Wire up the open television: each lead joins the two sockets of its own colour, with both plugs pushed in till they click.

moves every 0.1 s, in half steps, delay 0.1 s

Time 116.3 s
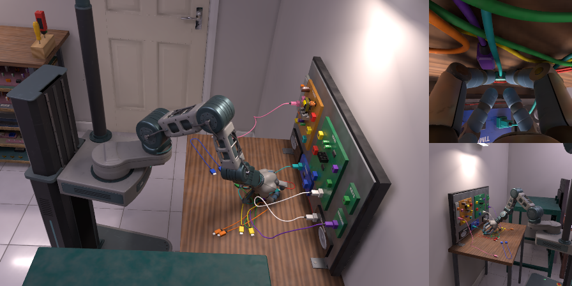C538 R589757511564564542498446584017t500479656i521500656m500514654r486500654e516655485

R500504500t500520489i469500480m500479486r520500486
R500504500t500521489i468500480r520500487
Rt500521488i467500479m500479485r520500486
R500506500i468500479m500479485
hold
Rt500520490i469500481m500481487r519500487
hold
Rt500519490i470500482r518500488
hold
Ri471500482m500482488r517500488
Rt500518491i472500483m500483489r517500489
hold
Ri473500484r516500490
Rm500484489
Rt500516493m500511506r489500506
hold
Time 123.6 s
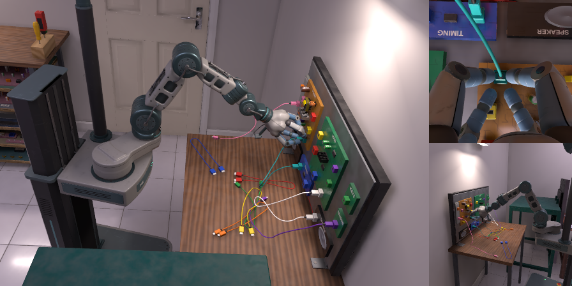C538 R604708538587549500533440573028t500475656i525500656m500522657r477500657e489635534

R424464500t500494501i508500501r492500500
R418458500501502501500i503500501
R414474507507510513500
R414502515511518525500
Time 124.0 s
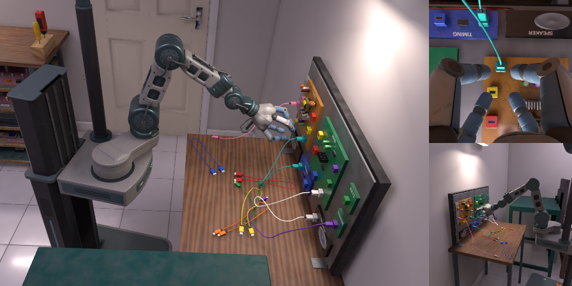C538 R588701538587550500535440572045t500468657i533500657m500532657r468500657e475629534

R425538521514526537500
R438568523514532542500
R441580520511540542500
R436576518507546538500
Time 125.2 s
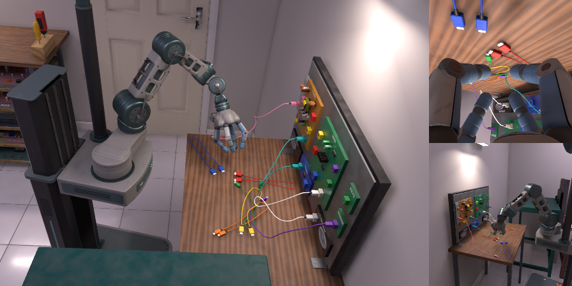C538 R542733543535578447591459499045t500468657i532500657m500532657r468500657e472638561

R452552497487532484500e507556555
R475556497493518493500
R490538496497508497500
hold
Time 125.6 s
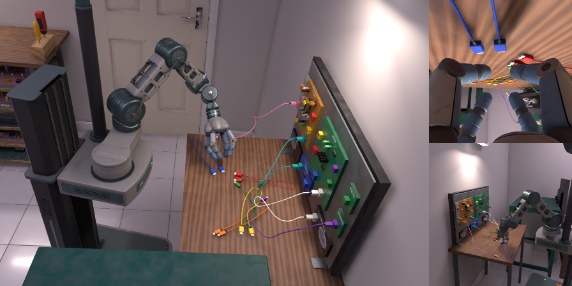C538 R532743542528568433583448482045t500468657i532500657m500532657r468500657e473648572

hold
hold
hold
R504518493
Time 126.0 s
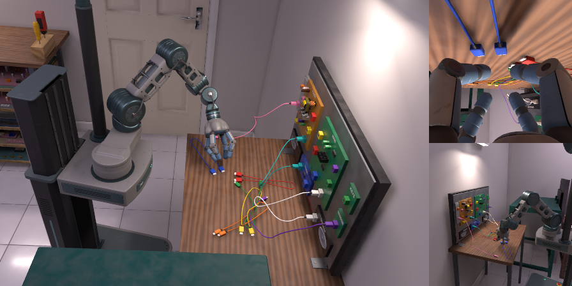C538 R531745542528568432583447481045t500468657i532500657m500532657r468500657e474649573

R507536490500500503500
R509542489
R506536494
R501530499500500500500
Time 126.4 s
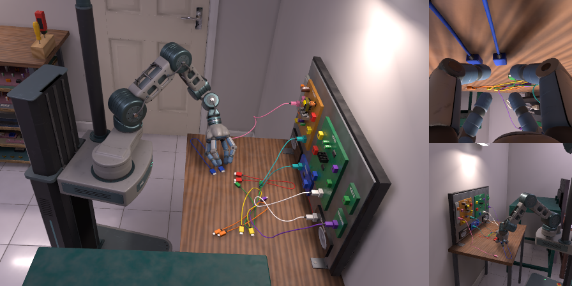C538 R533752540526568432584448481045t500468657i532500657m500532657r468500657e477653573

R500526500
hold
R499504499
hold
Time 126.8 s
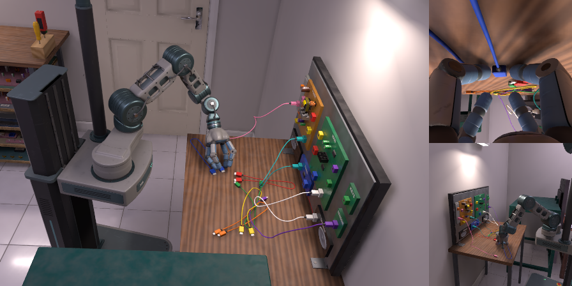C538 R533756540526568432583448481045t500468657i532500657m500532657r468500657e480656575

hold
Rt500505500i496500500m500495500r504500500
R499504499
Rt500505500i495500500r504500500
R500504500t500505500i496500500m500495500r504500500
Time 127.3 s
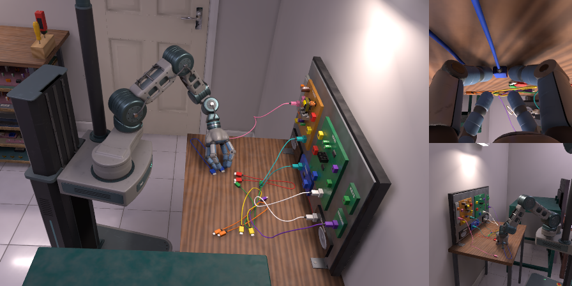C538 R533756540527568432584448481037t500472657i529500657m500528657r471500657e480656575

R500504500i496500500m500496500r504500500
R501504499t500499500i501500500r504500500
R500506497t500506497i490500496m500491496r509500496
Rt500519490i473500485m500473484r526500485
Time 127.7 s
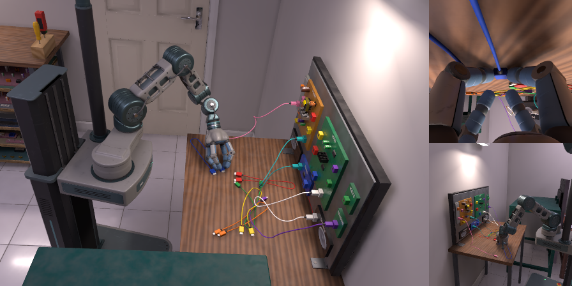C538 R533757540527568432583448481030t500475657i526500657m500524657r475500657e480657575

R500506500t500527485i461500475m500463474r536500475
R500504500t500524487i465500478m500473481r527500482
R500504500t500519490i471500483m500488492r513500492
Rt500520490i470500482m500487492r514500492
Rt500519490i471500483m500488492r513500492
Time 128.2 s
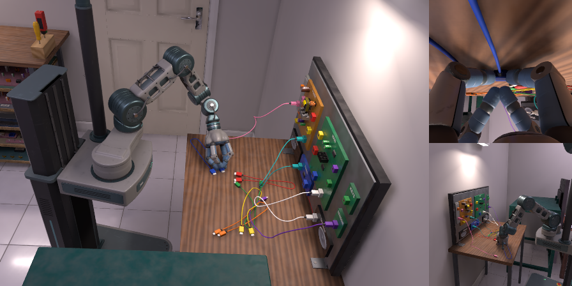C538 R533757540527568432583448481012t500478656i523500656m500508650r490500650e480657575

Rt500518491i472500484m500488493r512500493
Ri473500485m500489493r511500493
hold
Rt500516492i475500486m500490494r510500494
Rm500491494
Ri476500487r509500495
Rm500492495
Rt500515493
hold
hold
Rt500523487i466500478m500482486r519500486
Rt500526484i461500473m500477482r523500482
Rt500527484i461500472m500477482r524500482
Rt500527484i460500472m500477482r524500482
Rt500527483i459500470m500477481r525500481
hold
Ri460500470
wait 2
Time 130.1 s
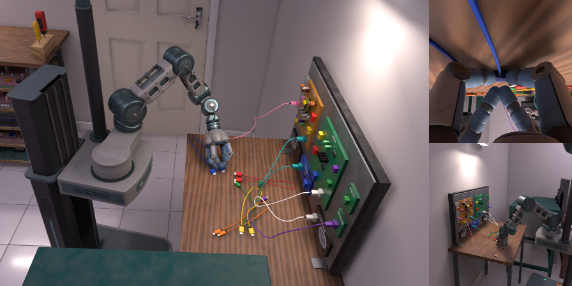C538 R533758540527568432583448481010t500478655i522500655m500507649r490500649e480657575

Rt500526486i459500469m500511507r492500506
hold
Rm500511507r492500506
Rm500507504r494500504
hold
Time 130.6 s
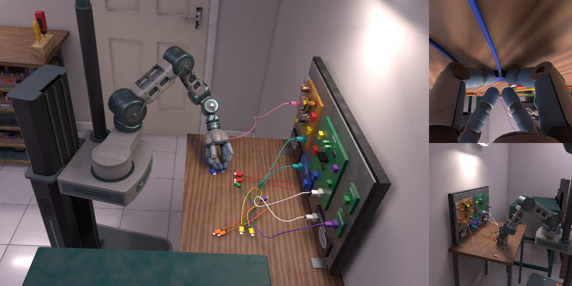C538 R533758540527568432583448481020t500478656i522500655m500517656r483500655e480657575

hold
hold
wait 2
R503472489500498503500
R509442477503492506500
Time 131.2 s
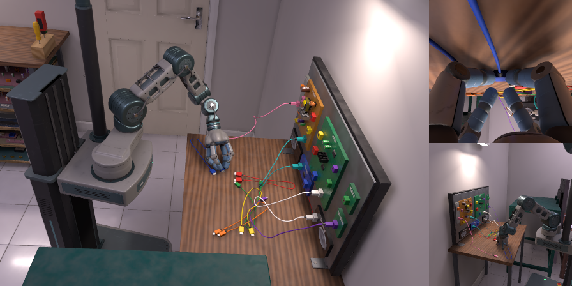C538 R533758540527568432583448481022t500478656i522500655m500519657r481500657e480657575

R518432448506484511500
R530440422508476517500
R541454402510468521500
R551466398510462518500
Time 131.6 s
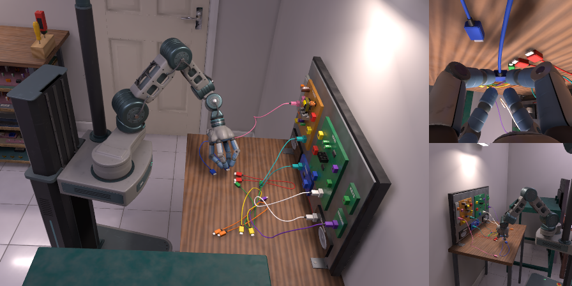C538 R538744528529574439590458491023t500478656i522500655m500519657r481500657e478644563

R564478408508454511500
R577484424506448503500
R584488445503444492500
R586492465501444484500e516492439
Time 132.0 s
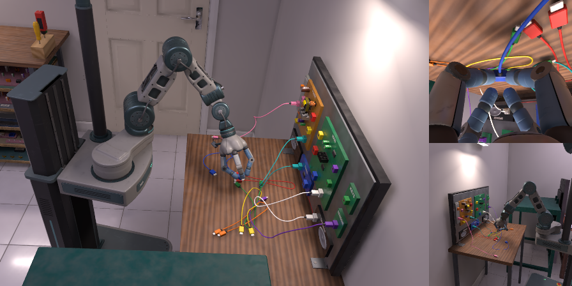C538 R552740510542578455591463521023t500478656i522500655m500519657r481500657e481635543

R589496476500444480500e524500439
R591498480500444477500
R593500480501448479500
R595498482501452479500
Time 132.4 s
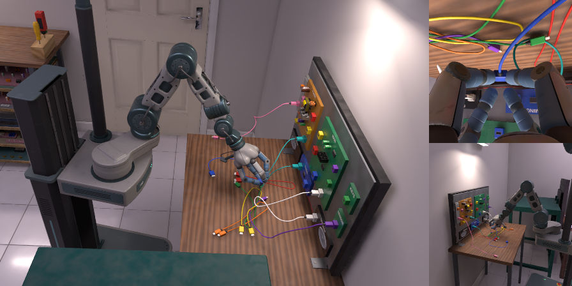C538 R572739505567571476570452553023t500478656i522500655m500519657r481500657e486634530

R593498489503460483500
R588498492501472487500
R575500499501482493500
R561502504501490496500
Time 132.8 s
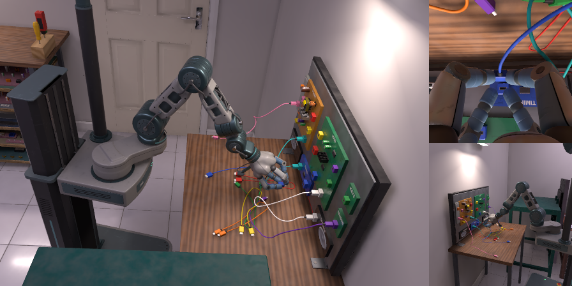C538 R591738502577563494550446568023t500478656i522500655m500519657r481500657e498637515

R535504504501494499500
R513502501
hold
hold
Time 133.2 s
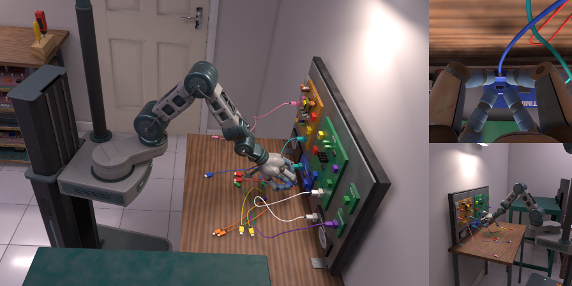C538 R597738503578562497547445569023t500478656i522500655m500519657r481500657e503640512

hold
hold
hold
R517490497
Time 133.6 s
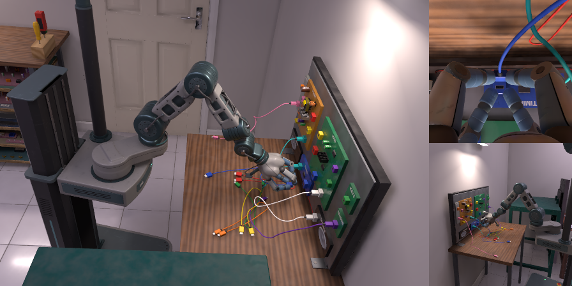C538 R597738503578562497547445569023t500478656i522500655m500519657r481500657e503640512

R531482494499502501500
R534486494
R528492497
R518498499
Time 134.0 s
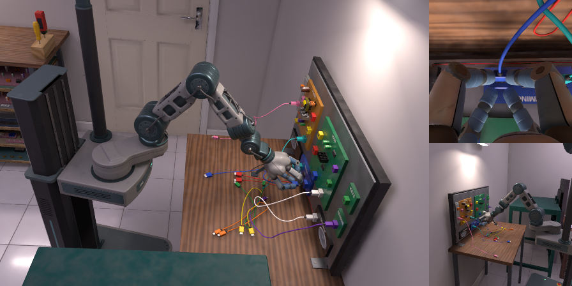C538 R603736502578563496548446569023t500478656i522500655m500519657r481500657e504641512

R510500499
R507500501
R507498501
R507498499
